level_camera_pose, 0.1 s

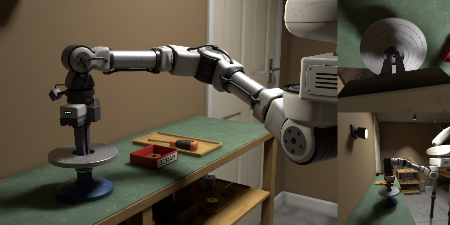R -213 297 967, 0 100 1, 32 -1 95, 10. Base. Camera 405, 0 21 98, 100 1 0
R447574492500600501532499595010 B500500500

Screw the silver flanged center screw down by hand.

R447574492500600501531499595025
